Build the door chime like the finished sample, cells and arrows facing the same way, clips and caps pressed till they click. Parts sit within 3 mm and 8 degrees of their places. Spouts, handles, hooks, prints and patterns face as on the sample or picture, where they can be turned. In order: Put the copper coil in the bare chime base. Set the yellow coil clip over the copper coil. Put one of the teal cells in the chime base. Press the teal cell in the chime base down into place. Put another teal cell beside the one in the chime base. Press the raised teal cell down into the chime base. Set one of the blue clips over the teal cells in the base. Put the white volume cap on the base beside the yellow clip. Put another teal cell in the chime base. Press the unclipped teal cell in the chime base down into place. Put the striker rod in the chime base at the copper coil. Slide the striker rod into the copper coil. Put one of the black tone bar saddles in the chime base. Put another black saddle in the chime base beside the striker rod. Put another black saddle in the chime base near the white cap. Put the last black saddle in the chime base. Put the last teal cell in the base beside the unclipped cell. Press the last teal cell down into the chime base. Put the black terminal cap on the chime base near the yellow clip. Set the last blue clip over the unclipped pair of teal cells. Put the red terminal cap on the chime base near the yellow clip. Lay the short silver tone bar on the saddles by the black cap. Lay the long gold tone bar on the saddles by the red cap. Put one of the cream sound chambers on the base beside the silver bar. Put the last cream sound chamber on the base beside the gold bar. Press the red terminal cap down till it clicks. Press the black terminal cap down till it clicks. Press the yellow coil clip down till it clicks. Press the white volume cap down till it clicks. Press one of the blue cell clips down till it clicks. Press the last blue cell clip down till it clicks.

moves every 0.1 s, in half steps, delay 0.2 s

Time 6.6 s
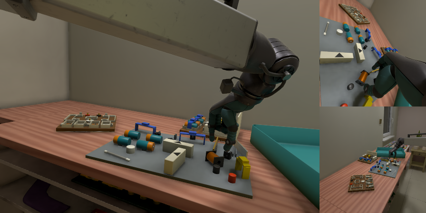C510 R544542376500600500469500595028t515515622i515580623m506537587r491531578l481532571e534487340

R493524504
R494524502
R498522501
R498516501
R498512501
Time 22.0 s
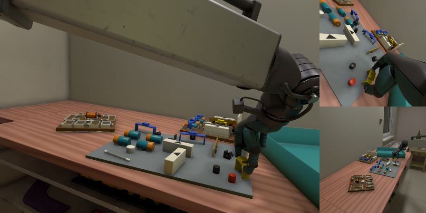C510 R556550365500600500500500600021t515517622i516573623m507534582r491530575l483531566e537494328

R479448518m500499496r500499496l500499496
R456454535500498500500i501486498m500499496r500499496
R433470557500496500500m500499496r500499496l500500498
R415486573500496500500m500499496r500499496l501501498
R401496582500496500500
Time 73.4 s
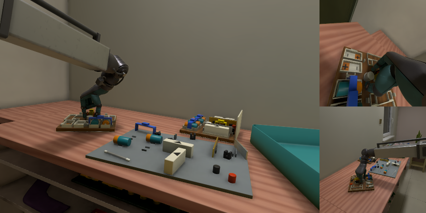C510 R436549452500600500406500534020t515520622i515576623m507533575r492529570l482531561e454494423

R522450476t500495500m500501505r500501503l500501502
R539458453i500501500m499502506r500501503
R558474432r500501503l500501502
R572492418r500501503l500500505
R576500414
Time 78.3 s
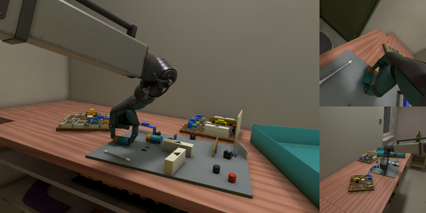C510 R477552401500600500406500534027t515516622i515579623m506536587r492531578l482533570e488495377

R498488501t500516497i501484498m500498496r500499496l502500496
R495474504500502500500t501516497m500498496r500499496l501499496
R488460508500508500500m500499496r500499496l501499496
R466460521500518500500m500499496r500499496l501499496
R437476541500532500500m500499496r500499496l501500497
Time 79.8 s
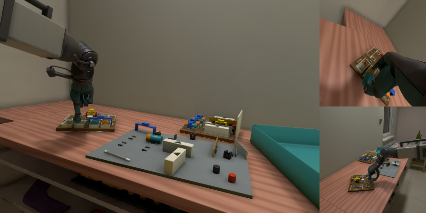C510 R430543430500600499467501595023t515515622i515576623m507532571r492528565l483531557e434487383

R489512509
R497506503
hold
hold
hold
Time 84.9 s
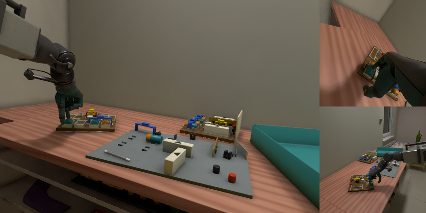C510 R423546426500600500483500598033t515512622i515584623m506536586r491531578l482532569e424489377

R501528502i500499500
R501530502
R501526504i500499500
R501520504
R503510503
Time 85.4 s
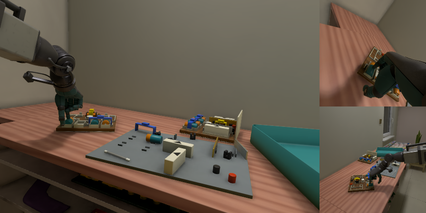C510 R423547426499600504483496598033t515512622i515584623m506536587r491531578l481532570e425491375

R501498502
R501492502
R501486502
hold
R500496500
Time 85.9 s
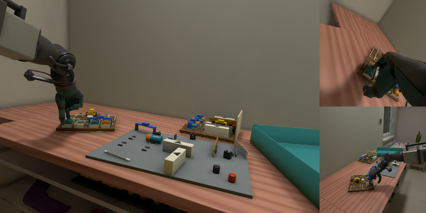C510 R423546426499600501482498598033t515512622i515583623m506536587r491531578l481532570e425489376

hold
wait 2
Rt500498501i500504500
Rt500491501i500510499
Rt500484501i500516497
Rt500482499i500516496
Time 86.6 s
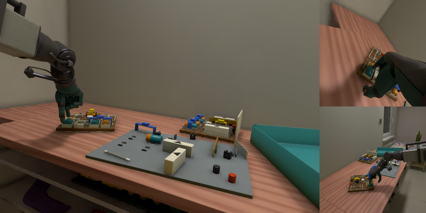C510 R423544426500600500482500598035t515510623i515585623m506536587r491531578l481532570e424488376

Rt500487499
hold
hold
hold
R504500499500502500500t500502500i500498501
R509500495t500505500i500495502
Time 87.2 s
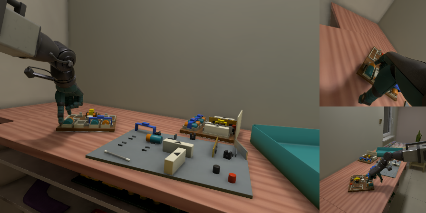C510 R423544426500600500482500598065t515490622i515603619m506536587r491531578l481532570e424488376

R518500484500506503500t500508500i500493502
R530502474498512504500t500510499i500491502
R541502465498516504500t500509499i500491500
R547500460500518506500t500510494i500491495
R550500457500520506500t500511488i500491490
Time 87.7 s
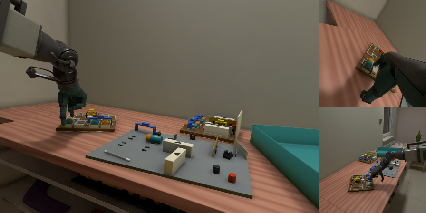C510 R428545422498600500489500599049t515500622i515594621m506536587r491531578l481532570e427488373

R550502457500520506500t501510487i501491486
R550506457500518506500t501509490i501491489
R549508458498518504500t501509494i501490494
R549508458498518504500t501509496i501490498
R550508457500518506500t501510497i501491499
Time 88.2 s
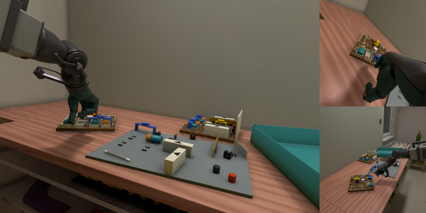C510 R440545411492600501505499600028t516515608i516579607m506536587r491531578l481532570e435488361

R550508457501520504500t501510498i501493499
R550510457501520504500t501508499i501495499
R549510458500518506500t500505500i501495499
R549510458500518506500t500499501
R547510457501518504500t500499500
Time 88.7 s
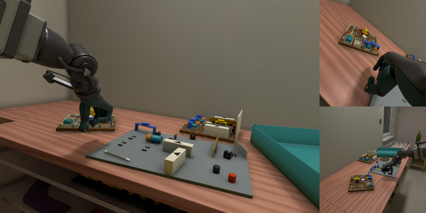C510 R455547398487599504525499597005t518531604i518566605m506536586r491531578l481532570e443490350

R549510456501520504500t500501500i500499500
R549508458501520504500t500503498i500495498m500499499r500500498l501500500
R550510460501518504500t500501500i500499500m500500501r500500499l501500501
R548510461501518504500t500503499i500497499m501500500l501500500
R546508461501518504500t500500501i500502501m500501501l500500501
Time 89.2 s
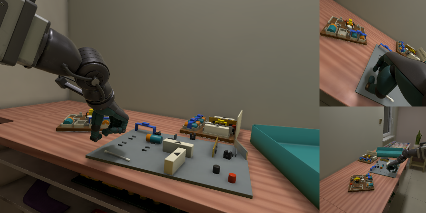C510 R468550386483598508542500591001t518533603i519561604m506536586r491531578l482532570e451492339

R535508467501514502500
R525508476501510502500
R514504488
hold
hold
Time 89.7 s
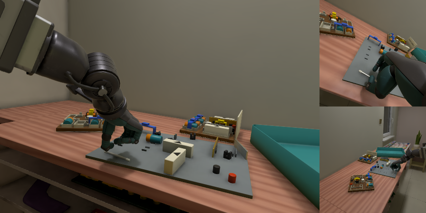C510 R477552377481597513553499585002t518533604i519563604m506537587r491531578l481532570e458494331

R498502501
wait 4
R500500503
hold
hold
R500500503
hold
hold
R500508506
R501514510
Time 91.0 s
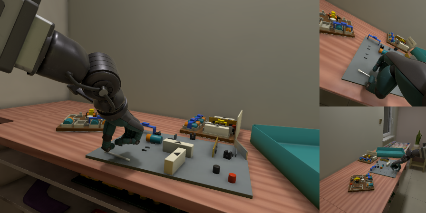C510 R478552377481597512553500585002t518533604i519563604m506537587r491531578l481532570e458495331

R501520510497502500500
R501522507
R500520506500500500500
R500516503
R500514503
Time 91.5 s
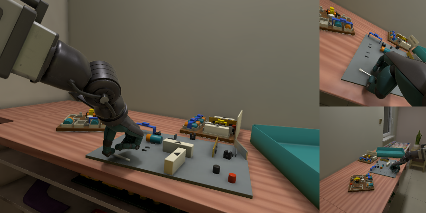C510 R478556378481598511553501584002t518533604i519563604m506537587r491531578l481532570e458498333

R501510502
R501506502
hold
R498500501
hold
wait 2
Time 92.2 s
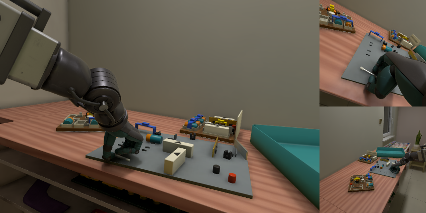C510 R478559379481597512553500585002t518533604i519563604m506537587r491531578l481532570e459500333

Rt500504500i500497500
Rt500505500i500496500
Ri500495499
Ri501495499
Ri501495499
Rt500502500i501495499
Rt500502500
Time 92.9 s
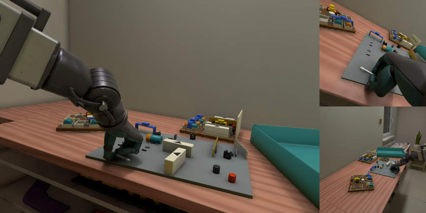C510 R478559379481597512553500585000t518538604i519558604m506537587r491531578l481532570e458500333

Rt500500499i500499499m500499499
Rt500502497i500497498m500498496r500499497l501500498
Rm500498496r500499496l502499496
Rt501505498i501496498m500498496r500499496
R501496502m500498496r500499496l502499496
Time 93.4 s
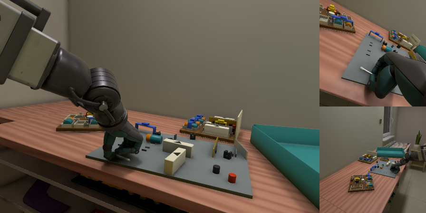C510 R478559379481597512553500585000t517538604i520554603m506536586r491531577l482532570e458500333

R501492502t501506497i501495497m500498496r500499496l501500496
R500488503t500504498i500496498m500499496r500499496l501500496
R500478503t500503498i500498498m500499496r500499496
R498460504m500500497r500500496
R496446517500496500500l500501501
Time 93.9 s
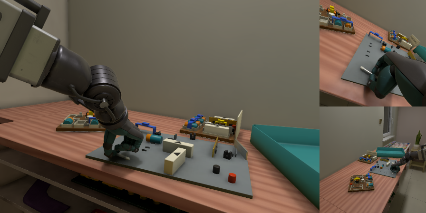C510 R478558379481597512553500585000t518539604i520554603m506533580r491530572l483531563e458499333

R490442538500492500500m500501500r500500499
R482454565501484502500
R473474592501478502500i501497499
R467490610501472502500t500504498i501496498r500500498
R467496615501470502500m500499498r500500497l501500500
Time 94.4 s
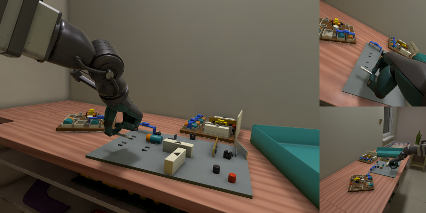C510 R476545384480597511550500587000t518539604i520554603m506533577r492529570l483531562e458489339

R467500618503472503500t500505497m500499497r500500496l501500498
R467502621503470503500i500495497m500499496l501500497
R467502618503470503500t501506497i501495497m500500496r500500496
R465502619503470503500m500500497r500500496l501500498
R465500619503472503500m500500497
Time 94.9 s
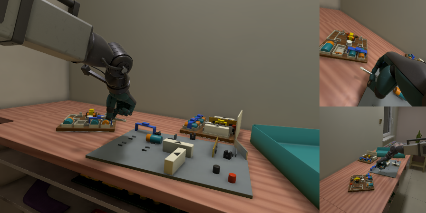C510 R466543416476597505523500597000t518539604i520554603m507533574r492529567l483531560e461489367

R465500619503472503500t500506496
R465502619503470503500
R467502618503470503500
R471502604501474502500
R477504583501480502500
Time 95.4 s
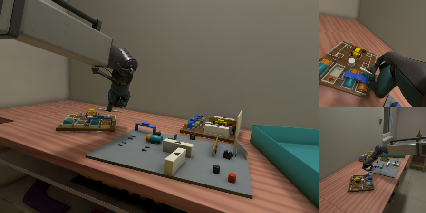C510 R457543444474597500498500600000t518539604i521554603m507533570r492529565l483531557e463490399

R484506556501488502500
R492510531501494502500t501505497r500500498
R498510510t500503498i499497498m500500501r500500499
Rm500500504r499500501l501500503
Ri500498499m500500505r499501503l500500505
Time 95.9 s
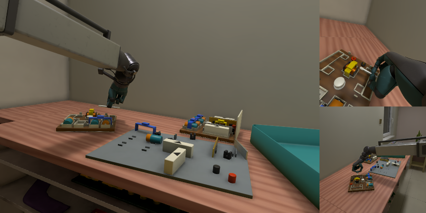C510 R451544467473596495479499598000t518539604i521554603m507533570r492529564l483531557e463492421

Rm500501505
Rr500500502l501500504
hold
hold
hold
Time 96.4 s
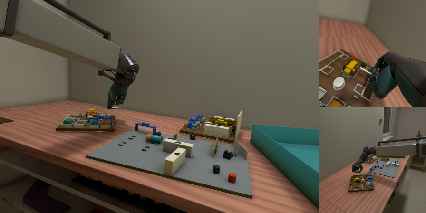C510 R451545467473596495479499598000t518539604i520554603m507533576r492530569l483531561e463493421

Rm500500502
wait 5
R500510500
R500522500499504498500
R500530500
R500534500500504500500
R500528500
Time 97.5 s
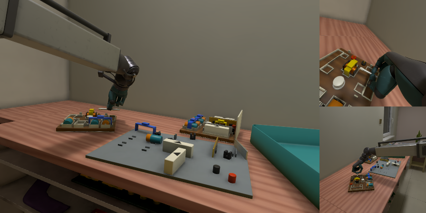C510 R451547467473596495480499598000t518539604i520554603m507533578r492529570l483531562e463495421

R500516500
R500508500
R500506500
R500504500
hold
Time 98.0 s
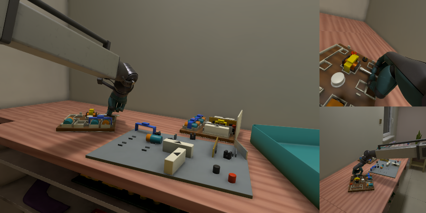C510 R451553467473596496482499598000t518539604i520554603m507533578r492529570l483531562e463500420

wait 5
R497500500
hold
R494500500
R494500500
R494500500
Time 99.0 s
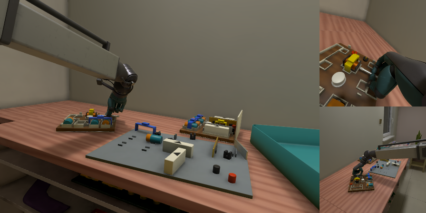C510 R450554467473596496482499598000t518539604i520554603m507533578r492529570l483531562e462500420

R494500500
R494500500
R493500498
R492500499
R493500501
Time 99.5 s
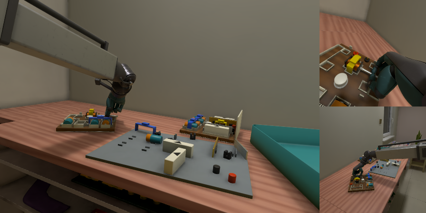C510 R449554466473596496482499598000t518539604i520554603m507533578r492529570l483531562e461500420

R497500500
hold
hold
hold
hold
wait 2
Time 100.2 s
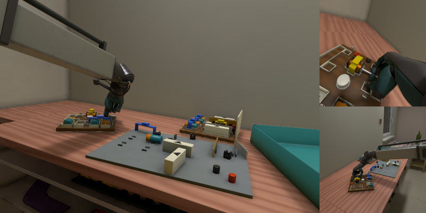C510 R447554466473596496482499598000t518539604i520554603m507533578r492529570l483531562e460500420

R497498500
R492498499
R486500499
R482500497
R479500497
R479500497
R485500497
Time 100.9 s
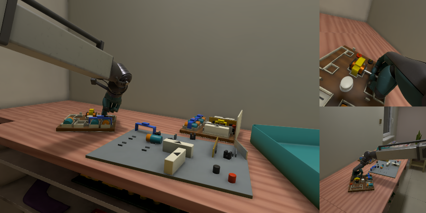C510 R445554466473596496482499598000t518539604i520554603m507533578r492529570l483531562e457500419

R492500499
hold
hold
R500500500
hold
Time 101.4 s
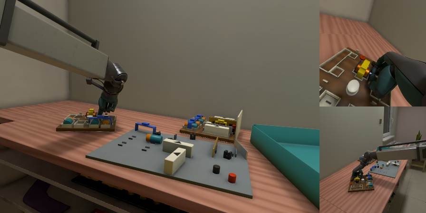C510 R441554465473596496482499598000t518539604i520554603m507533578r492529570l483531562e454500418

Rt501502499i500498499l500500501
Rt500501500i500499500r500500499
Rt500499500i500501500r500500501l501500500
Rr500500501l501500500
Rt500499500i500502500
Rt500495501i499506501m500501504r500501503l500500502
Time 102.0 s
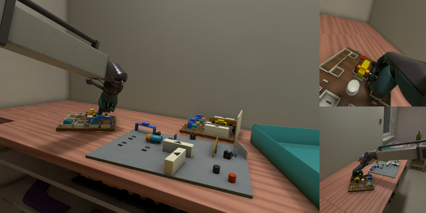C510 R441554465473596496482499598000t518538604i520554603m507533578r492529570l483531562e454500418

Rt500494501i499507501m500502506r499501503l499501505
Rt500496500i499505501m500502506r499501503
Rt500500499m500502505r499501503l499501504
Rr500501503
Rl500501502
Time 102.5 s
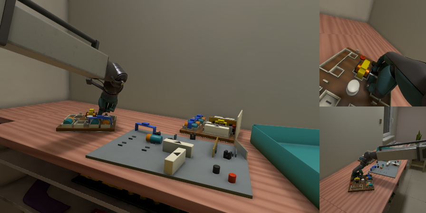C510 R441554465473596496482499598001t518533604i519561604m507535584r491530575l482531566e454500418

R503500500r500500502l500501502
R506502500r500500501l501501503
R513502502
R520504504l500500501
R522504505l500500501
R522504505
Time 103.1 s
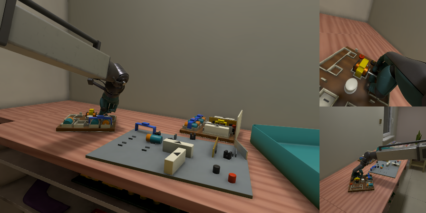C510 R443554465473596496482499598000t518534604i519562605m507536586r491531578l482532570e455500419

R522504505
R521504503
R515502503
R508500503
R504500502
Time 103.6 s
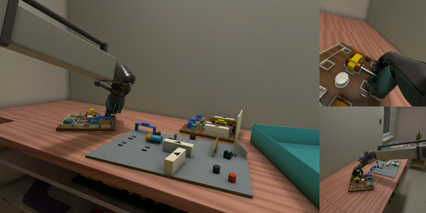C510 R448555466473596496482499598000t518534604i519562605m507536586r491531578l482532570e461501420

hold
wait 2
Rt500503500i500497499
Rt499505500i500495499
Rt500504500
Rt500503500i501495499
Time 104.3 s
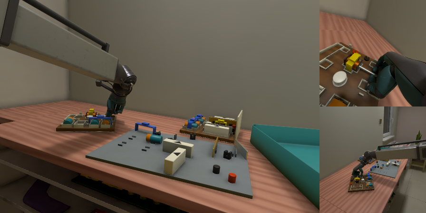C510 R450555466473596496482499598000t518536604i519560604m507536586r491531578l482532570e462502420

Ri501495499
Rt500498499i500499499
Rt500500498i500498498m500499499r500500498l501500499
Rt501503497i501497498m500498496r500499496l501499496
R498500501
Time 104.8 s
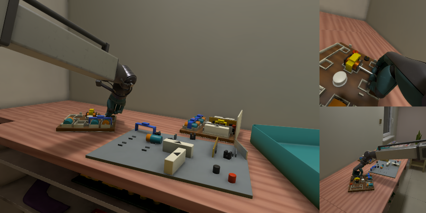C510 R450555466473596496482499598000t517537604i519555603m507536586r491531578l482532570e462501420

R496500501t500504499m500498496r500499496l501499496
R492498499t500504499i500497499m500498496r500499496l501499496
R485498497t500505498i500496498m500498496r500499496
R479498497m500499496r500499496l501500497
R479498497t501506497i501495497m500499496r500499496l501500497
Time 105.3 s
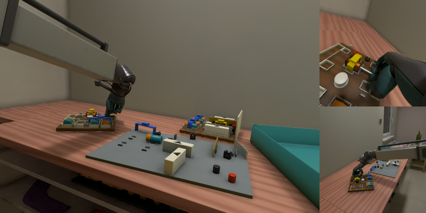C510 R448555466473596496482499598000t518539603i520554603m507533580r492530573l483531564e461501420

R480498496t501507496m500499496r500499496l501500497
R479498497m500499496r500499496l501500497
R482498497m500500497r500499496
R489500499
R494500500m500500497r500500497l500501499
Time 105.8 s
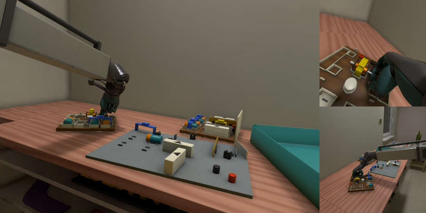C510 R442554465473596496482499598000t518539604i520554603m507532574r492528568l483530559e456501419

hold
hold
Rm500501498r500501498
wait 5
Rt501503498i501497498
Rt500499500i500499500r500499500
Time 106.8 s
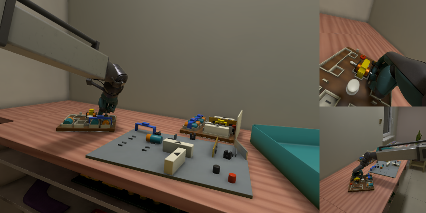C510 R441554465473596496482499598000t518539604i520554603m507533570r492529564l483531557e454501418

Ri500501500r500499500
Rr500500499
Rt500499500i500502500r500501500
Rt500498500
Rt500495501i499505501m500500501l500500501
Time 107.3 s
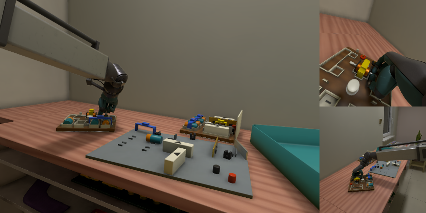C510 R441554465473596496482499598000t518538604i520555603m507533570r492528565l483531557e454501418

Rt500495500i499507501m500501508r499501504l499501504
R500496500t500497500m500502509r499501506l499500506
R500488500m499502511l500500509
R500472500m499502506r500501503l500500506
R500458500r500501503l500501504
